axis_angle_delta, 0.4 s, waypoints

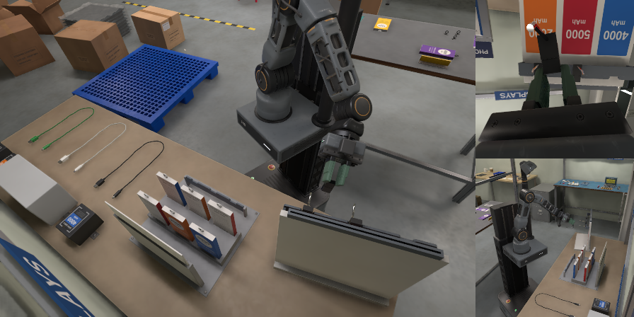R 231 462 246, 73 51 -46, -64 74 -20, 21. Base. Camera 596 670 786, -29 -57 -77, -84 53 -7

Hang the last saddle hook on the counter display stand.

position: -2.9 8.8 3.8; rotation: 0.53 0.23 -0.82 3.0; gripper: 1.5
